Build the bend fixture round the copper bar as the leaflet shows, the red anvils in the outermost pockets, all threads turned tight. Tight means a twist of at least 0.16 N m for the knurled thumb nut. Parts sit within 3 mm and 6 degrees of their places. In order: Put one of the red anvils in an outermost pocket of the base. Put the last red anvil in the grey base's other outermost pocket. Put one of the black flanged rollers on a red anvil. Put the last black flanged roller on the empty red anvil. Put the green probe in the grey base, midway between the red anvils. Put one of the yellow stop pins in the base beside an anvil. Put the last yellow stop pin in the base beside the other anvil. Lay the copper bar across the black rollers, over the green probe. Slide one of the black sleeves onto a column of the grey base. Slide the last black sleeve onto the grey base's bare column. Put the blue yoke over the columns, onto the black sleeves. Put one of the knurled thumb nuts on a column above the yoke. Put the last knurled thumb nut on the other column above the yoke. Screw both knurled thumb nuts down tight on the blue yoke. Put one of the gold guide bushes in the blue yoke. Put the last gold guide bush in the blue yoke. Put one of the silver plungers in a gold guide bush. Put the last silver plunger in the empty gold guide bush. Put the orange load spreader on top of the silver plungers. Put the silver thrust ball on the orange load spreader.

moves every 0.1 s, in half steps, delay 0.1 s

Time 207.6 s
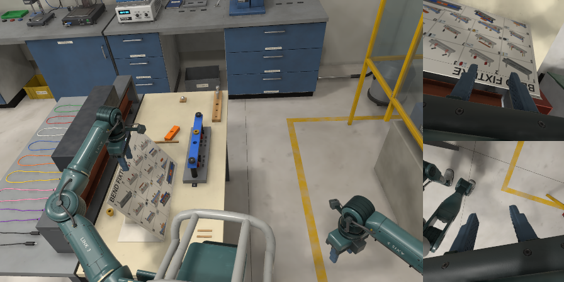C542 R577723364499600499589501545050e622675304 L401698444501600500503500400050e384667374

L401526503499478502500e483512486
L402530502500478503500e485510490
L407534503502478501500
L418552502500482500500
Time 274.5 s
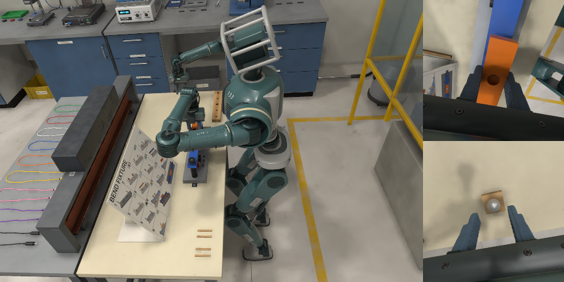C542 R430760651499600499400499507045e504693665 L460738530500600499600500494034e444686457

R500508500 L500502500501498498514
R500518500499500502500
R501534498 L500502500502500501500
R501544498
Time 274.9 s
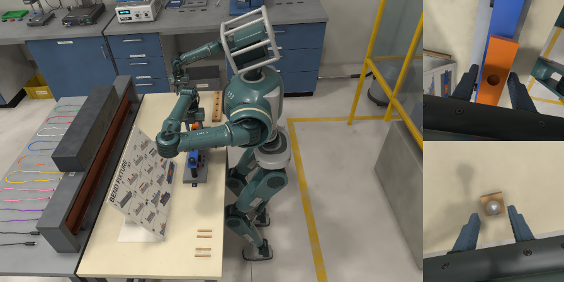C542 R430764651498600499400499507045e503694665 L460738530500600499600500495048e445686457

R500536500500502500500
R500524500500502500460 L500498500
R500510500500500500460 L500486500
R500502500500500500460 L500472497
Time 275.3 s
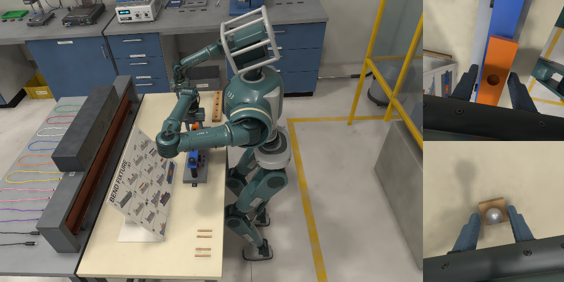C542 R430770651499600499400499507035e502695665 L460737530500600500600500495048e445686456

R500500500500500500465 L499464489
L496462473
L493466442
L491474414
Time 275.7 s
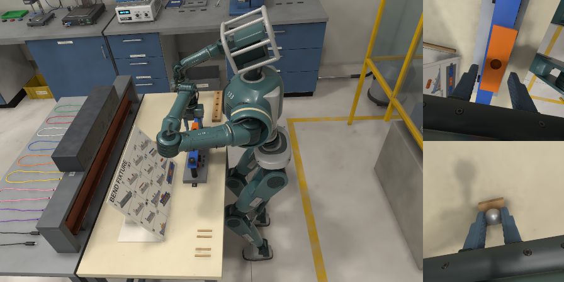C542 R430770651499600499400499507023e502695665 L459729523499600500600501495048e447682449

L491480401e551498399
R500496500 L489484397e562500398
R500484500 L489484397
R500464500 L489486397
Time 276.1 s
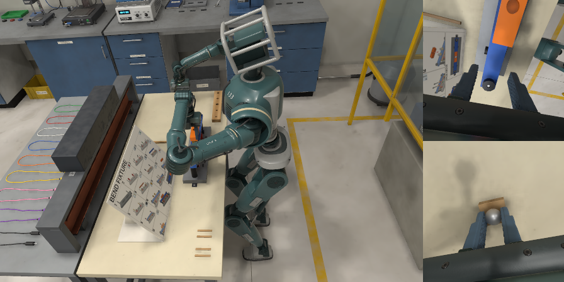C542 R430769651499600499400499507023e502695665 L456725501499600500600501495048e461683427

R500434500 L491486399
R498408499 L489486397498500499500
R500398497 L490490400
R499396494 L492496407
